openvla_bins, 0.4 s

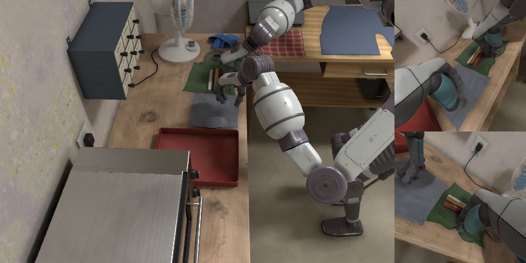R 147 -243 1585, 2 67 74, -99 -10 12, 0, tips 18 47 154, 26 62 154, 6 61 155. L 135 -127 1422, 5 68 74, 82 39 -41, 38, tips 21 -29 154, 30 -87 155, 6 -86 154. Base. Camera 1855, -4 -67 -74

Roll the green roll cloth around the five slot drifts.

123 123 123 127 135 122 0 128 128 128 128 128 128 128 128 128 128 128 128 128 128 128 81 128 128 128 128 128 128 128 128 128 128 128 128
